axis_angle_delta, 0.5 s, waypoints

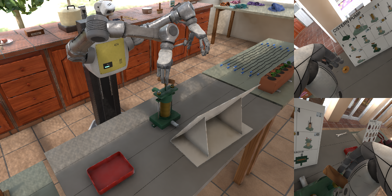R 658 9 267, 0 0 -100, 54 -84 0, 31, tips 14 25 134, 26 75 135, 7 68 135, -11 43 71. L 593 308 324, 0 0 -100, -100 -1 0, 104, tips 9 10 133, 25 -112 135, 6 -113 135, -11 -113 131. Base. Camera 1288 -611 765, -65 51 -57, 63 78 -3

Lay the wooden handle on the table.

right position: -0.2 -0.1 0.0; rotation: -0.05 0.05 -1.00 7.6; gripper: 1.8; thumb: 0.2 0.8 0.0; index: 0.0 -1.1 0.0; middle: 0.0 -0.2 0.0; ring: 0.0 0.0 0.0
left position: 0.0 0.0 0.0
base: 0.0 0.0 0.0
